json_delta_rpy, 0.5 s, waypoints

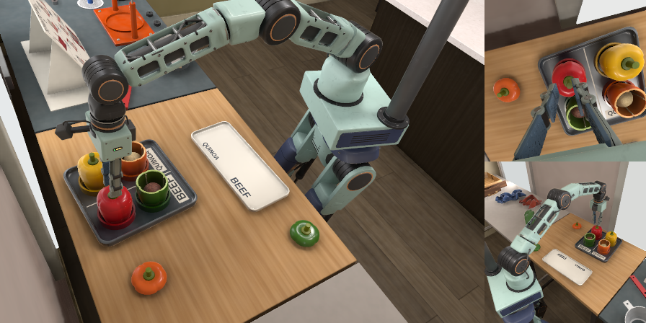R 680 230 143, 7 2 -100, 32 -95 0, 28. Base. Camera 617 840 872, -25 -64 -73, -96 23 12

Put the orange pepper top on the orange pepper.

{"arm": {"position": {"x": -34.0, "y": 97.7, "z": -1.1}, "rotation": {"roll": 0.9, "pitch": -1.9, "yaw": 1.7}, "grip": 0.26}, "base": {"forward": -0.1, "left": 0.1, "turn_left": 0.0}}
